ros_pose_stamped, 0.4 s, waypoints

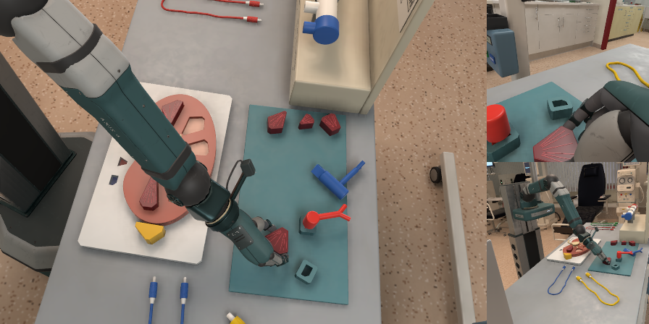R 784 -16 882, 40 44 -81, 74 -67 0, 28, tips 15 16 125, 15 76 126, 6 44 74. Camera 779 -253 1664, -15 42 -90, 90 44 5
pose: {position: {x: 0.7840, y: -0.0165, z: 0.8818}, orientation: {x: -0.868, y: -0.386, z: -0.286, w: 0.125}}
gripper: {position: 0.0284}
thumb: {thumb_x: 0.0151, thumb_y: 0.0164, thumb_z: 0.1247}
index: {index_x: 0.0152, index_y: 0.0761, index_z: 0.1259}
middle: {middle_x: 0.0061, middle_y: 0.0436, middle_z: 0.0740}

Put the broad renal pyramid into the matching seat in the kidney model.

pose: {position: {x: 0.7839, y: -0.0164, z: 0.8817}, orientation: {x: -0.869, y: -0.395, z: -0.271, w: 0.122}}
gripper: {position: 0.0127}
thumb: {thumb_x: 0.0161, thumb_y: 0.0242, thumb_z: 0.1236}
index: {index_x: 0.0161, index_y: 0.0681, index_z: 0.1249}
middle: {middle_x: 0.0061, middle_y: 0.0436, middle_z: 0.0710}
